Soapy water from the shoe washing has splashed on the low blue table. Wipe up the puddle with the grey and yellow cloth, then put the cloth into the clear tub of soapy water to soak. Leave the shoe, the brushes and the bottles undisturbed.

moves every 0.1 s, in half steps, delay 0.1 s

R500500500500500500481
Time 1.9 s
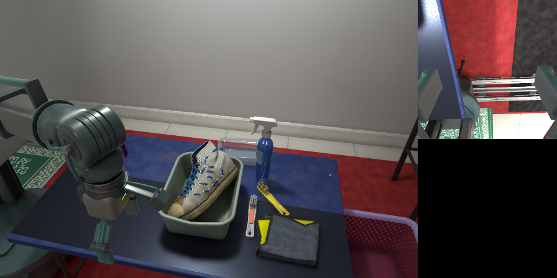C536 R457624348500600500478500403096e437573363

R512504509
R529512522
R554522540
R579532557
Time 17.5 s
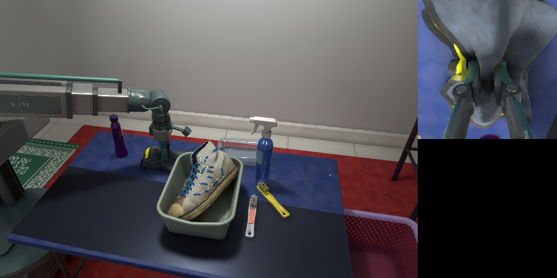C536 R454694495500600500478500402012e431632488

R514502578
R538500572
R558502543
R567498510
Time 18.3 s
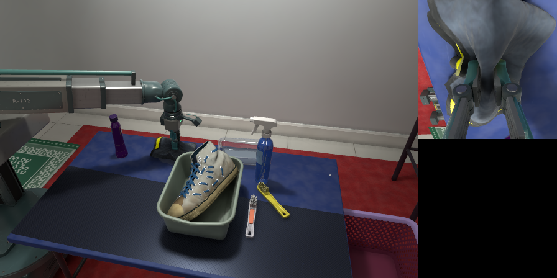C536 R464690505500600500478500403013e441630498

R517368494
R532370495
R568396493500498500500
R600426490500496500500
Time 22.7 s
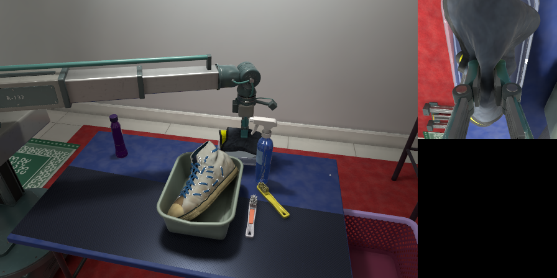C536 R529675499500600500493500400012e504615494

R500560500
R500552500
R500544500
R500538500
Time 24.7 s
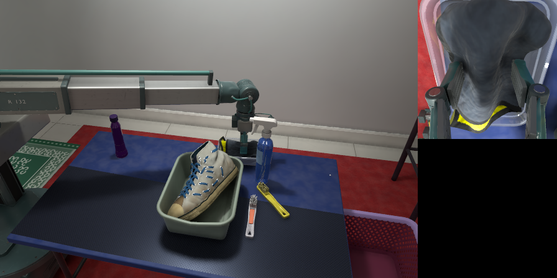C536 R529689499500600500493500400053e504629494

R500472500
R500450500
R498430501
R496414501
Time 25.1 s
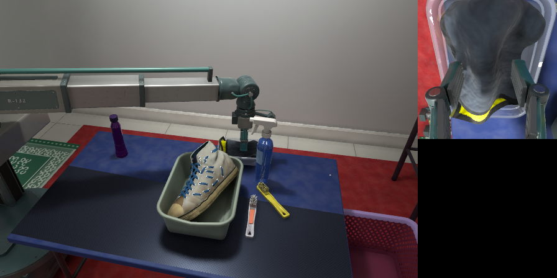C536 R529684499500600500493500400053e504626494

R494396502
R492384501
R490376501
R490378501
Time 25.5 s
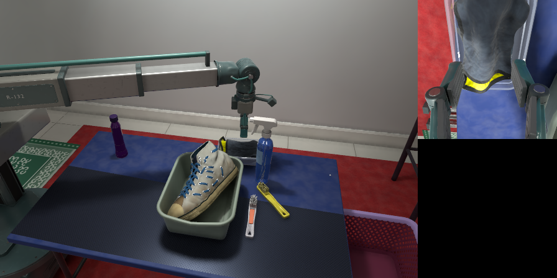C536 R528667499500600500493500400053e503612494

R491380503
R491396503
R492418503
R494444500
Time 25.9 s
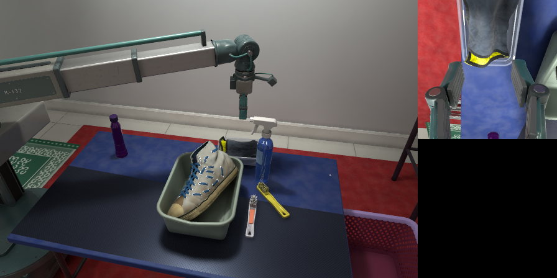C536 R526649499500600500493500400053e502595494

hold
hold
hold
hold
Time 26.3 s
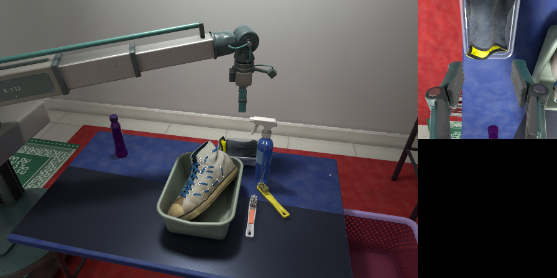C536 R525644499500600500493500400053e501589494

hold
hold
hold
hold
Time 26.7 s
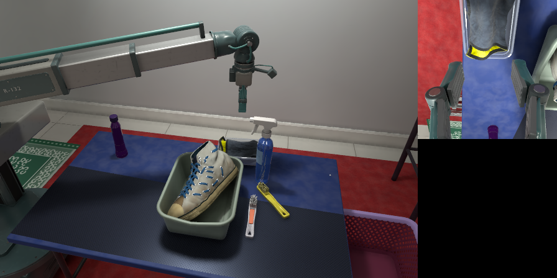C536 R525644499500600500493500400053e501589494

hold
hold
hold
hold
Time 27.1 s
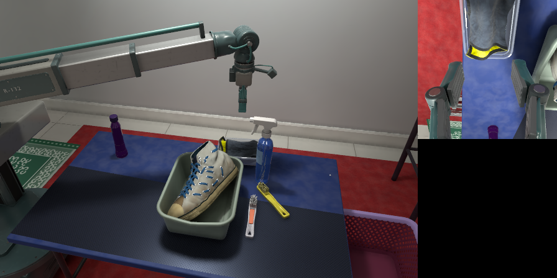C536 R525644499500600500493500400053e501589494

hold
hold
hold
hold
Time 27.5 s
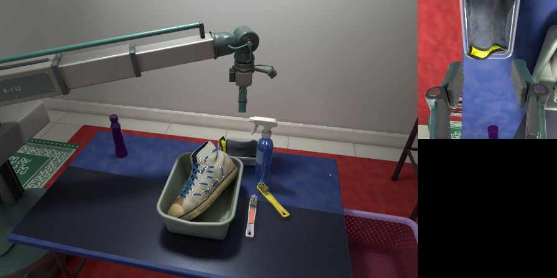C536 R525644499500600500493500400053e501589494

done
